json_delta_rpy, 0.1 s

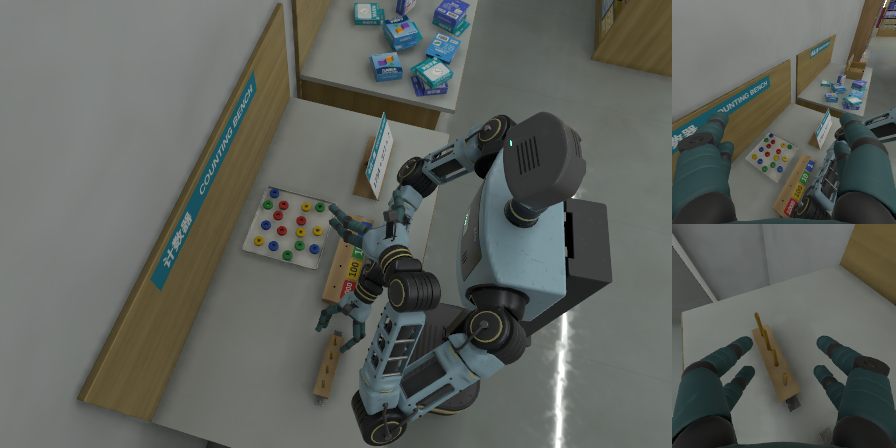R 381 209 147, 39 68 -62, 87 -50 0, 66, tips 19 -40 131, 19 42 132, -19 42 131, -19 -42 132. L 359 60 574, 47 -82 -33, -88 -48 -7, 112, tips 19 66 131, 19 -66 131, -19 -66 131, -19 66 131. Base. Camera 353 531 1399, 6 -46 -89, -98 -19 3

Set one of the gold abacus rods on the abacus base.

{"right": {"position": {"x": 0.2, "y": -0.4, "z": -0.2}, "grip": 0.42, "thumb": {"thumb_x": 0.0, "thumb_y": 3.1, "thumb_z": 0.0}, "index": {"index_x": 0.0, "index_y": -2.9, "index_z": 0.0}, "middle": {"middle_x": 0.0, "middle_y": -2.9, "middle_z": 0.0}, "ring": {"ring_x": 0.0, "ring_y": 2.9, "ring_z": 0.0}}}
